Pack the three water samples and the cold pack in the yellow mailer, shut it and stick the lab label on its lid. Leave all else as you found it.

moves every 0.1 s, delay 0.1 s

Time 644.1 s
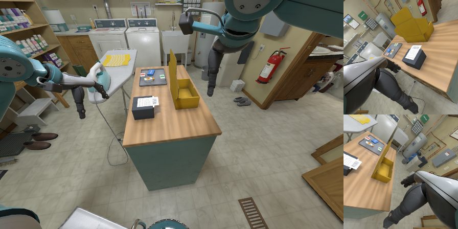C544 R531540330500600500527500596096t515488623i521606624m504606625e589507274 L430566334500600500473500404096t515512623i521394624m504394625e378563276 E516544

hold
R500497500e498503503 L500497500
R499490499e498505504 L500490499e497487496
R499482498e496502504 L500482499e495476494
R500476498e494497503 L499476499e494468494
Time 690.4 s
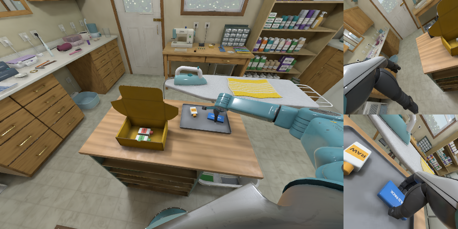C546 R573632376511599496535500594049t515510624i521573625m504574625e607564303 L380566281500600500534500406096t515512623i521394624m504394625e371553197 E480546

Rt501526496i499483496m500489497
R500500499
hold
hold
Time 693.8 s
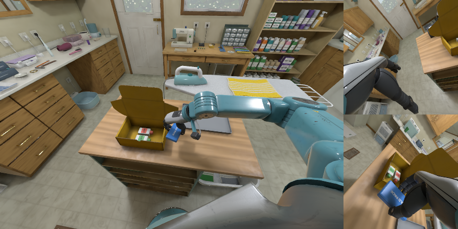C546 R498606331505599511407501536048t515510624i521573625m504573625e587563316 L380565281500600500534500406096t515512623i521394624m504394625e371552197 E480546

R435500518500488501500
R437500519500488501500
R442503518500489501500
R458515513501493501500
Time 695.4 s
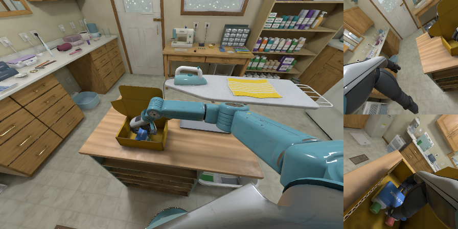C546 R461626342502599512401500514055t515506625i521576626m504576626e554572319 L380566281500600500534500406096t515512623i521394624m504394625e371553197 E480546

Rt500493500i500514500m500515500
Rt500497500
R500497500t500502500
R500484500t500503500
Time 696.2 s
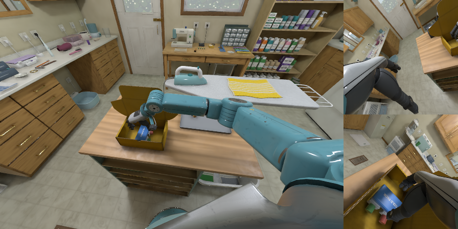C546 R463613341502599514401500513071t515503625i521589626m504588626e559566321 L380566281500600500534500406096t515512623i521394624m504394625e372553197 E480546

R559487492507495499500t500504500i500497500
R569494490508494499500t500504500i500497500e570490489
R571496490508494499500t500500499i500501500e571486481
R571496490508494499500t500506500i500498500m500498499e571483473
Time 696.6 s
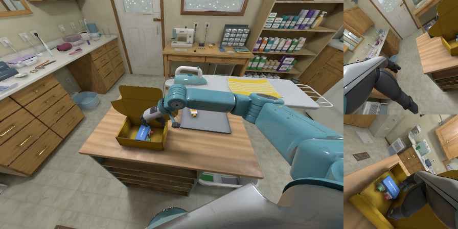C546 R488606338500597525400499506063t515507625i521586626m504584626e587561317 L380566281500600500534500406096t515512623i521394624m504394625e371553197 E480546

R570496492509494499500t500501500i500499500m500500499e568479466
R565497500508494499500t500505501m500499500
R558497511508494499500t500499500m500501500
R546498525i500499500
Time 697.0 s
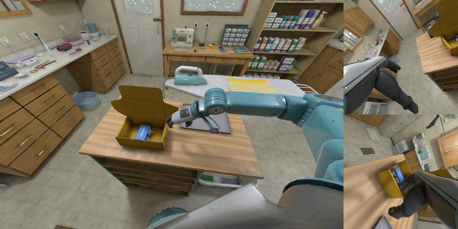C546 R517604338499593538400500497059t515510625i521585626m504584625e612552302 L380565281500600500534500406096t515512623i521394624m504394625e371553197 E480546

R535499537m500501500
R524501550499501500500
R517505557498501500500
R514511561t500501500
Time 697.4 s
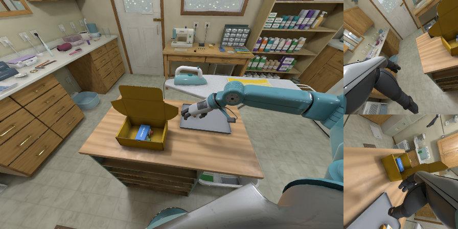C546 R530604355498592539400500496061t515509624i521584626m504584625e613550301 L380566281500600500534500406096t515512623i521394624m504394625e371553197 E480546

R515517562501500500500
R516526562502499500500
R516530558503499499500
R510521536
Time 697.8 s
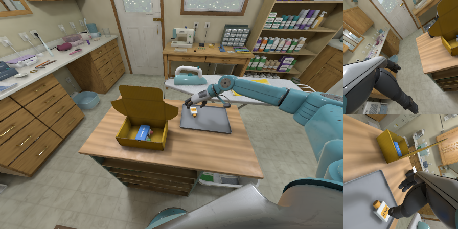C546 R537613381497592539400499495060t515509624i521584626m504584625e600558310 L380565281500600500534500406096t515512623i521394624m504394625e371553197 E480546

R504508512
R501501501
hold
hold
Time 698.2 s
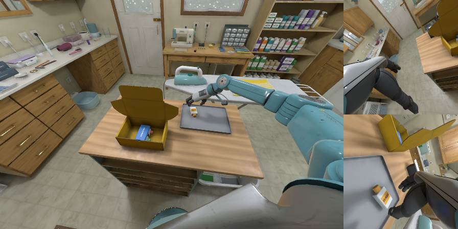C546 R539616387498591540400500495060t515509624i521584626m504584625e598559312 L380565281500600500534500406096t515512623i521394624m504394625e371553197 E480546

hold
hold
R499511500500499500500
R499522500e493507502
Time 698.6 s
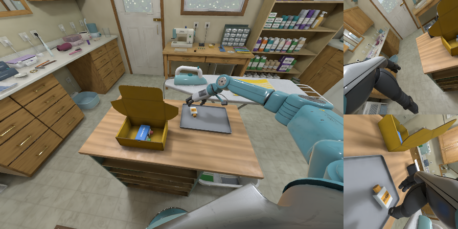C546 R539617387498591541400500495060t515509624i521584626m504584625e597560312 L380566281500600500534500406096t515512623i521394624m504394625e371553197 E480546

R499527500500499500500
R499525500500499500500t500503500i500499499m500497500
R499520500t500505500i500496499m500495500
R500513500t500505500i500496500
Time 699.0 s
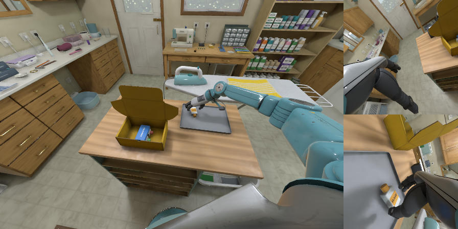C546 R538628388497591540400500493058t515511624i521583625m504583625e594564312 L380566281500600500534500406096t515512623i521394624m504394625e371553197 E480546

R500507500t500504500i500495500m500495500
R500504500t500504500i500495500m500495500
Rt500504500i500495500m500495500
Rt500504500i500495500m500495500
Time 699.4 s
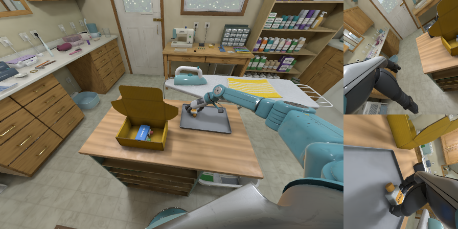C546 R538631388497591540400500493046t515516624i521577625m504577625e593565312 L380566281500600500534500406096t515512623i521394624m504394625e371553197 E480546

R500500500t500504500i500496500m500495500
Rt500504500i500495500m500495500
Rt500504500i500495500m500495500
Rt500499500m500501500
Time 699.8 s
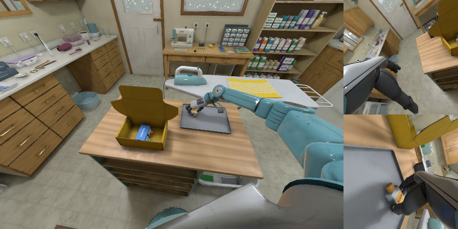C546 R538631388497591540400500493038t516519625i521572625m504572625e593565312 L380566281500600500534500406096t515512623i521394624m504394625e371553197 E480546

R500497500t500505499i500498499m500499499
R500493500t501515497i500493498m500496498
R500484500t501524494i500488497m500492498
R501476500t502524494i500486497
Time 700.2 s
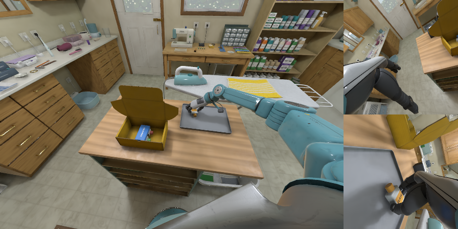C546 R538629387497591540400500493036t516521624i521571625m504571625e594564312 L380566281500600500534500406096t515512623i521394624m504394625e371553197 E480546

R500469500i499485497m500491498
R500469500i499485496
R500480500
R500493500t501523494
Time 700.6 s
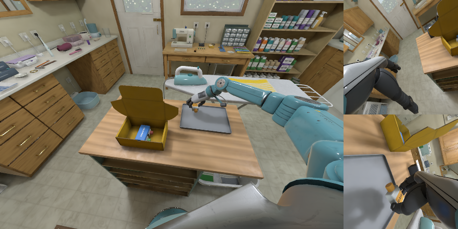C546 R538617388497591541400500493034t516521624i521570625m504571625e597559312 L380566281500600500534500406096t515512623i521394624m504394625e371553197 E480546

hold
hold
B500501499
B500506493
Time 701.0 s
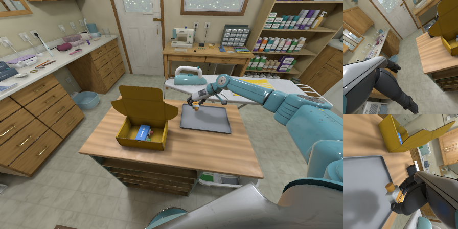C546 R538616387497591540400500493034t515521624i521570625m504570625e597559312 L380566281500600500534500406096t515512623i521394624m504394625e371553197 E480546

B501516482
B502528469
B503539458
B504548448
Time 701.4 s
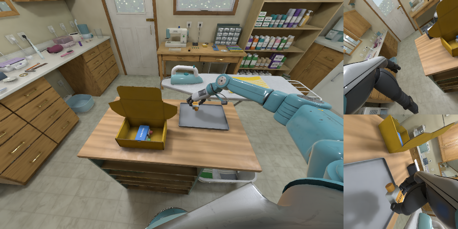C546 R538616387497591540400500493034t515521624i521570625m504570625e597559312 L380566281500600500534500406096t515512623i521394624m504394625e371553197 E480546

B505555439
B506560434
B507563431
B507563430
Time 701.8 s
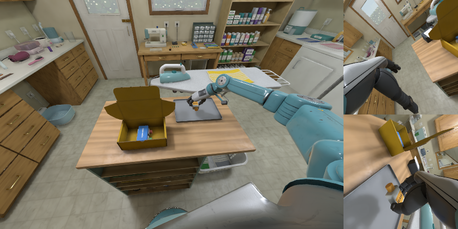C546 R538616388497591540400500493034t515521624i521570625m504570625e597559312 L380566281500600500534500406096t515512623i521394624m504394625e371553197 E480546

B506561431
B506558435
B505552442
B504545450
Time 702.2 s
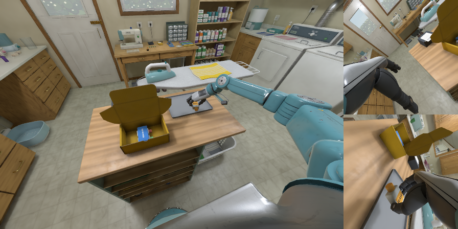C546 R539616388497591541400500493034t515521624i521570625m504570625e598559312 L380566281500600500534500406096t515512623i521394624m504394625e372553197 E480546

B503536460
B502525472
B501513485
hold
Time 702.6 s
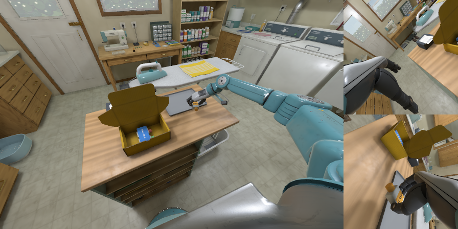C546 R539616387497591541400500493034t515521624i521570625m504570625e598559312 L380566281500600500534500406096t515512623i521394624m504394625e372553197 E480546

hold
hold
hold
hold
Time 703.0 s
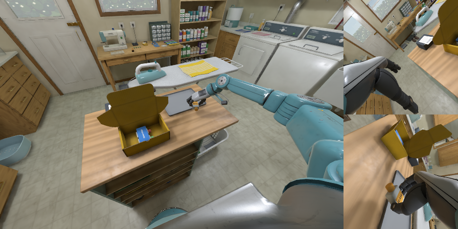C546 R538616387497591540400500493034t515521624i521570625m504570625e597559312 L380566281500600500534500406096t515512623i521394624m504394625e371553197 E480546

hold
hold
R482494484 L513497513503506505500t500496501i500505501m500505500e498494510
R463488467 L526495527506511510500t500490501i500510501m500511500e497501526
R454486458 L532493533507514513500t500489501i500512501m500512500
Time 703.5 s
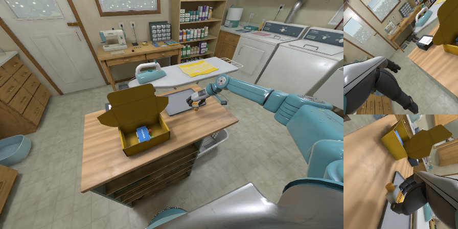C546 R533614383497591540400500493034t515521624i521570625m504570625e599558311 L383565285495600502528504404096t515510624i521398625m504396625e371553202 E480546

R453486457 L534493536508515514500t500487500i500512500m500512500
R450486457 L535492536508515514500t500488500i500511500m500512500
R449486458 L535492535508515514500t500488500i500511500m500512500
R447488461499498500500 L533493534508516514500t500487500i500511500m500512500
